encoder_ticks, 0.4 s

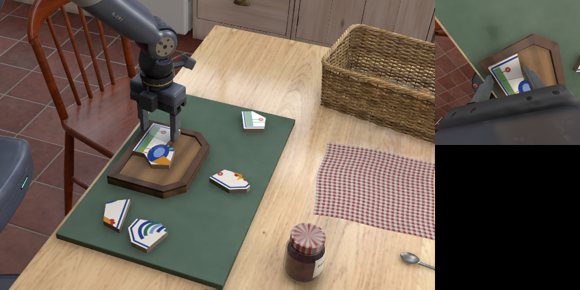R joints -43 45 91 0 43 -28, 386 308 55, 0 0 -100, 95 -32 0, 67. Torso joints 479. Base. Camera 681 -682 849, -13 77 -63, 98 19 3
1556,2560,3087,2049,2542,1726,67,479,0,0,2048

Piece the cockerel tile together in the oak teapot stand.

1570,2586,2963,2050,2634,1656,67,479,0,0,2048
